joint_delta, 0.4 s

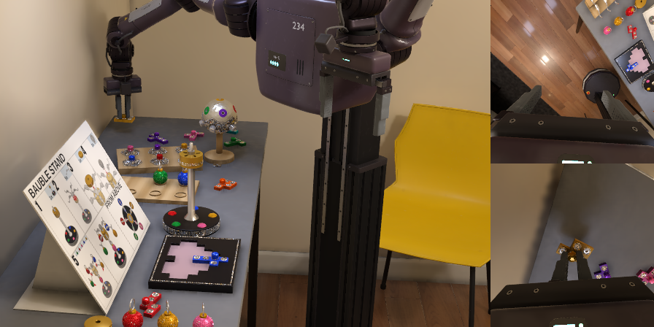R joints 72 103 -120 52 -51 30 -23, 93 -780 68, 0 -1 -100, -95 30 0, 15. L joints -11 143 7 85 -84 52 97, 433 461 456, 0 0 -100, 0 -100 0, 110. Torso joints 780. Base. Camera 1445 1328 899, -62 -69 -37, -75 66 2

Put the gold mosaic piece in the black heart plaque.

R487622704752358335553486 L498501501499500501500500 B500500500
